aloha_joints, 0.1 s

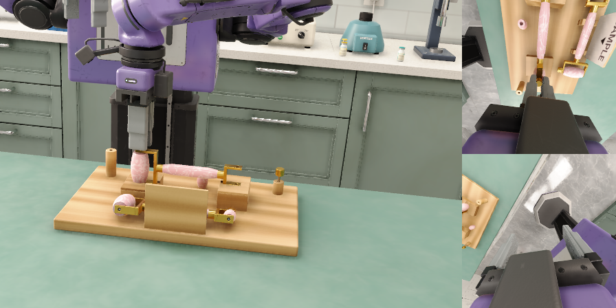R joints 147 39 79 123 105 109 -90, 290 -83 255, 0 0 -100, -72 -70 0, 94. L joints 111 22 72 80 79 102 -77, 554 75 107, 0 0 -100, 99 -16 0, 13. Torso joints 670. Camera 1467 230 437, -94 -1 -35, -4 100 7
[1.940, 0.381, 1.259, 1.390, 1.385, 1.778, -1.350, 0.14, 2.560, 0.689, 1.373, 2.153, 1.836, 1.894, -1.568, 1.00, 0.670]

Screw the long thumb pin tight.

[1.957, 0.376, 1.234, 1.390, 1.415, 1.758, -1.975, 0.08, 2.560, 0.689, 1.372, 2.153, 1.836, 1.894, -1.568, 1.00, 0.669]
